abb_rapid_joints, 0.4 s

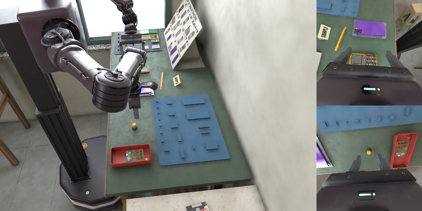R joints 98 67 -119 138 -74 -15 -13, 291 -244 115, 0 -3 -100, -15 -99 3, 49. L joints 96 72 -126 116 -38 24 -145, 357 168 113, -10 -66 -74, -99 16 0, 105. Torso joints 837. Base. Camera 209 -1009 947, 16 67 -72, 97 -26 -2
T_ROB_R: MoveAbsJ [97.6,67.3,-119.2,137.7,-74.0,-14.8,-13.3], vmax, fine, tool0;
T_ROB_R: g_MoveTo 48.8;
T_ROB_L: MoveAbsJ [95.5,71.8,-126.2,116.4,-38.0,23.8,-145.5], vmax, fine, tool0;
T_ROB_L: g_MoveTo 104.9;
Set_torso [837.1];
Set_base [0.0,0.0,0.0];

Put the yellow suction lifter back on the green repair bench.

T_ROB_R: MoveAbsJ [101.9,67.7,-115.2,138.5,-78.8,-8.0,-12.0], vmax, fine, tool0;
T_ROB_R: g_MoveTo 70.4;
Set_base [-0.2,0.0,0.0];
